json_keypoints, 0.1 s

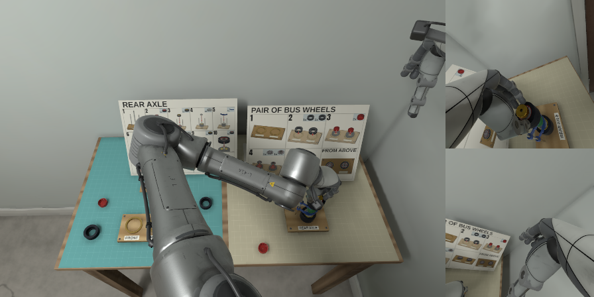R 605 49 553, 0 0 -100, 100 0 0, 104, tips 9 -10 133, 25 112 135, 7 113 135, -11 113 131. L 530 111 173, -2 0 -100, -72 70 2, 30, tips 15 -27 134, 25 -74 135, 7 -74 135, -11 -44 71. Base. Camera 80 224 908, 55 25 -80, 40 -92 -1
{"right": {"points": [605.1, 48.9, 673.5, 542.9, 48.5, 553.6, 666.6, 48.6, 553.3], "thumb": [8.8, -10.0, 133.1], "index": [24.9, 112.3, 134.9], "middle": [6.5, 112.7, 135.3], "ring": [-11.4, 113.1, 131.3]}, "left": {"points": [531.8, 110.3, 292.8, 511.7, 128.4, 173.2, 547.9, 93.3, 172.4], "thumb": [14.8, -27.3, 133.6], "index": [25.4, -73.9, 135.2], "middle": [6.5, -73.9, 135.0], "ring": [-10.6, -43.7, 71.1]}, "base": [0.0, 0.0, 0.000]}

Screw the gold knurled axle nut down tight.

{"right": {"points": [605.4, 47.0, 673.6, 543.1, 46.8, 553.8, 666.8, 46.8, 553.4]}, "left": {"points": [530.4, 108.8, 292.9, 507.0, 115.7, 172.9, 553.9, 102.2, 172.9], "thumb": [15.2, -27.9, 133.6], "index": [25.4, -71.9, 135.2], "middle": [6.5, -71.9, 135.0], "ring": [-10.6, -43.7, 71.2]}, "base": [-0.1, 0.0, 0.000]}
